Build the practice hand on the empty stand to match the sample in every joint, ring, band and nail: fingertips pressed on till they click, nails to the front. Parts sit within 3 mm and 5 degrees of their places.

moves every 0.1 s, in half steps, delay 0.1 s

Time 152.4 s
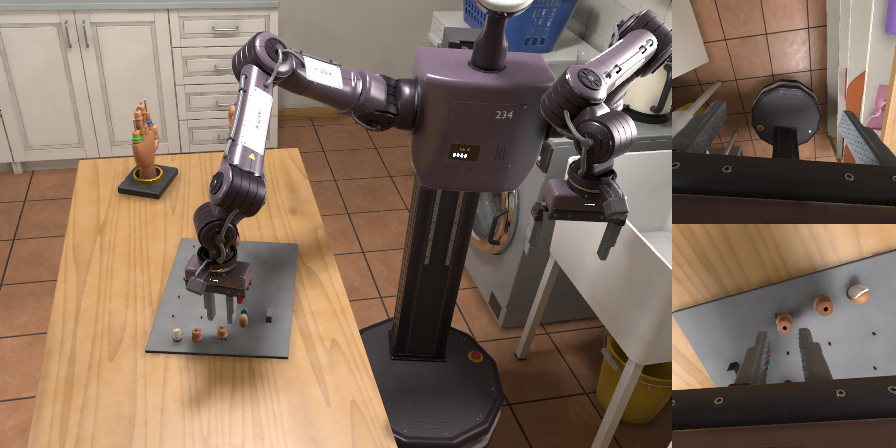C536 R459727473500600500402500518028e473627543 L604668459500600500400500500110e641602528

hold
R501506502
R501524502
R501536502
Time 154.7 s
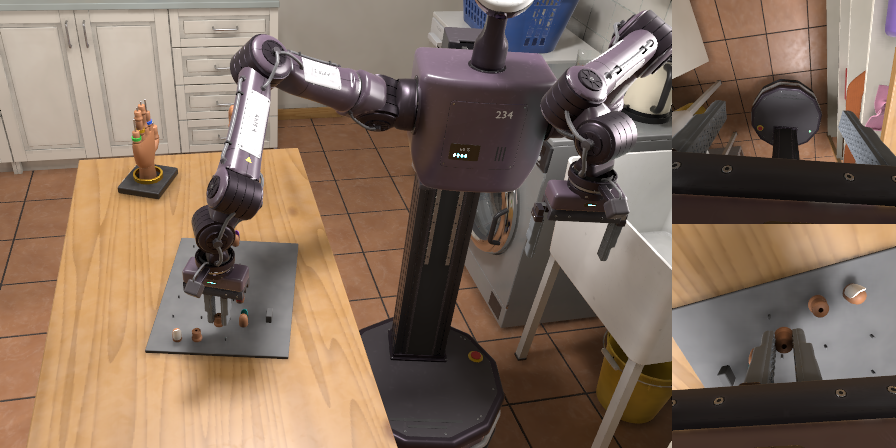C536 R456728475499600500402499517016e472627545 L604668459500600500400500500110e641602528

R432460575e489486549
R430470580e486494553
R433476583e488496552
R436478584e491496549
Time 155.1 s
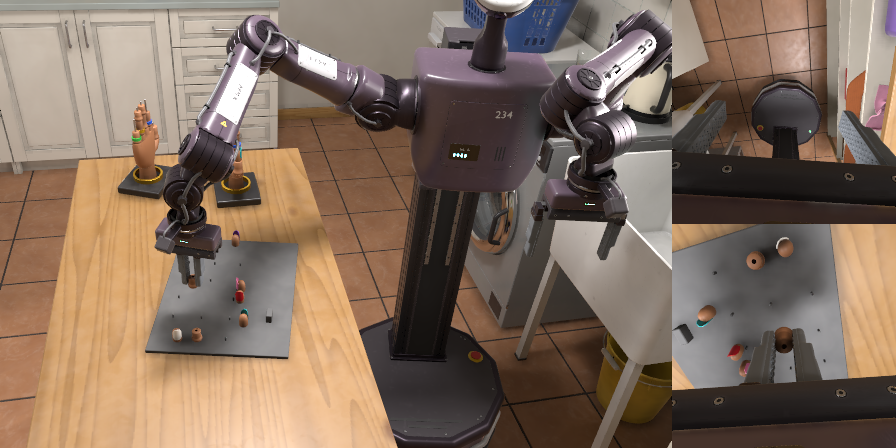C536 R441718491500600499402500517016e468624559 L604668459500600500400500500110e640602528

R437478588e494494547
R441478591e500490545
R443476592e505488541
R446474593e507486536
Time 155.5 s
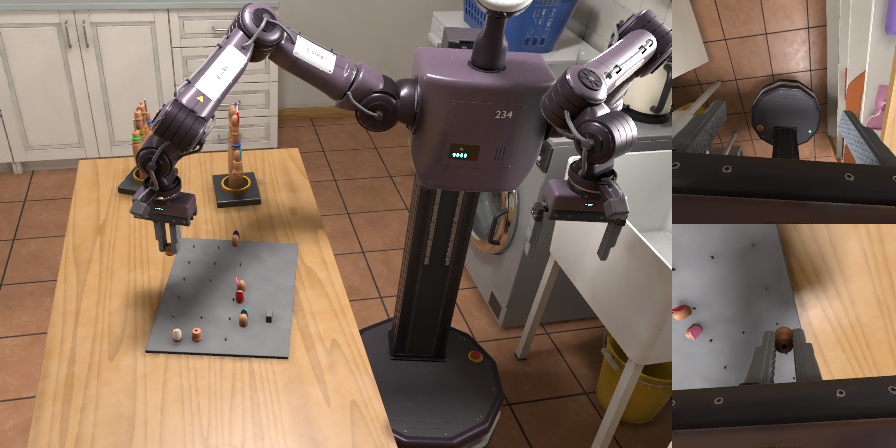C536 R427714510500600500402500518016e467622572 L604668459500600500400500500110e641602528

R450474594e508484533
R453472595500500500500e511482530
R455468594
R457464596
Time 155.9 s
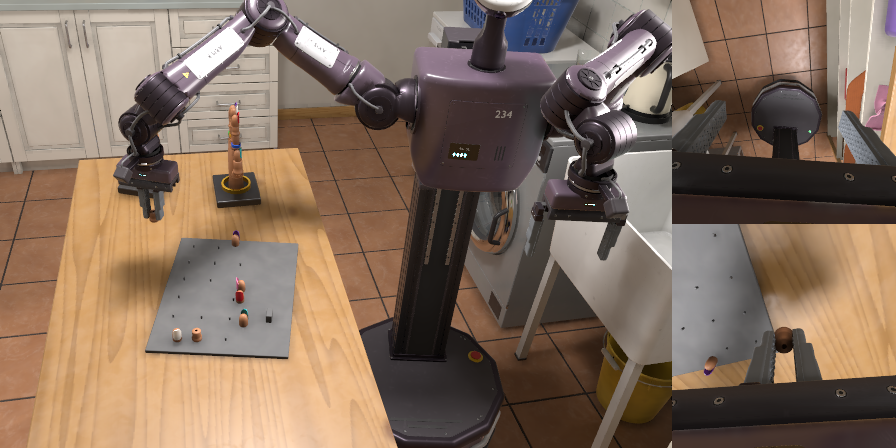C536 R415709530500600500402500518016e470618581 L604668459500600500400500500110e641602528

R462462596
R464460597
R466458596
R471456597
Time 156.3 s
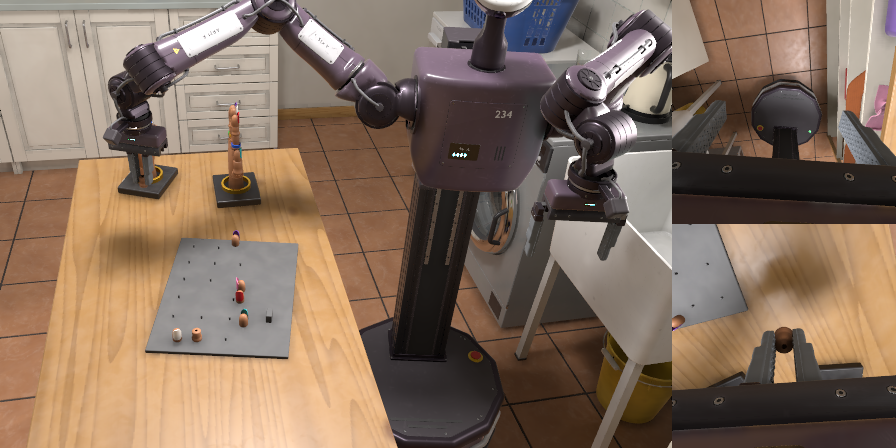C536 R406701551500600499402500518016e474614588 L604668459500600500400500500110e641602528

R474454595
R477452597
R479454598
R480454600
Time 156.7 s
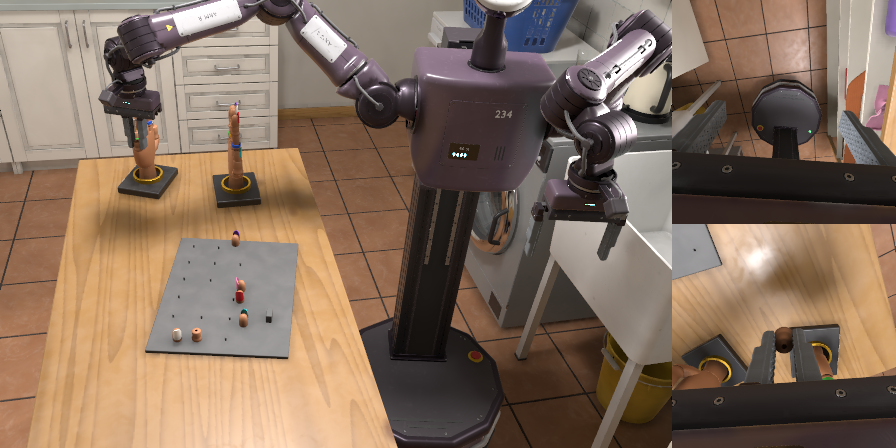C536 R399691573500600500402500517016e477611590 L604668459500600500400500500110e640602528

R483454601
R487456601
R489458600
R492464597
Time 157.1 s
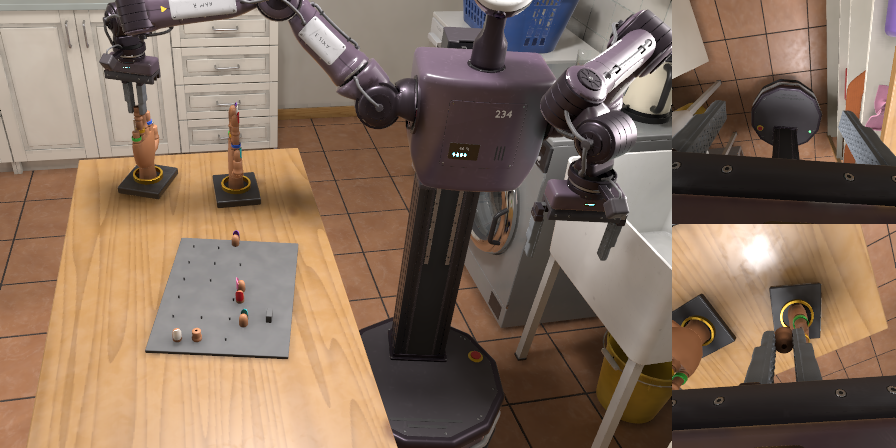C536 R395681595500600500402500517016e477611589 L604668459500600500400500500110e640603528

R495472588
R500490566
R503506542
R503506520
